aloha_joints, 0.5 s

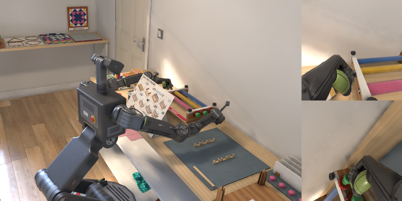R joints 67 39 -44 48 89 -51 82, 737 -312 892, 48 86 -17, 57 -46 -68, 0, tips 21 44 80, 17 47 124, 6 43 74, -10 40 66, -22 39 59. L joints 73 25 -55 51 85 -39 16, 743 126 896, 19 -65 -74, -96 1 -27, 0, tips 21 -44 80, 18 -45 124, 6 -43 74, -10 -40 66, -22 -38 60. Torso joints 279. Base. Camera -837 -1359 1857, 61 66 -44, 75 -66 6
[1.268, 0.440, -0.952, 0.895, 1.479, -0.689, 0.284, 0.00, 0.021, -0.044, 0.080, 0.018, -0.045, 0.124, 0.006, -0.043, 0.074, -0.010, -0.040, 0.066, -0.022, -0.038, 0.060, 1.168, 0.679, -0.767, 0.845, 1.545, -0.895, 1.433, 0.00, 0.021, 0.044, 0.080, 0.017, 0.047, 0.124, 0.006, 0.043, 0.074, -0.010, 0.040, 0.066, -0.022, 0.039, 0.059, 0.279, 0.000, 0.000, 0.000]

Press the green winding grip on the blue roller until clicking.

[1.268, 0.438, -0.952, 0.894, 1.479, -0.688, 0.284, 0.00, 0.022, -0.044, 0.080, 0.016, -0.051, 0.125, 0.006, -0.043, 0.074, -0.010, -0.040, 0.066, -0.022, -0.039, 0.060, 1.170, 0.665, -0.777, 0.857, 1.525, -0.883, 1.463, 0.00, 0.021, 0.044, 0.081, 0.017, 0.048, 0.125, 0.006, 0.043, 0.075, -0.010, 0.040, 0.067, -0.022, 0.039, 0.059, 0.279, 0.000, 0.000, 0.001]
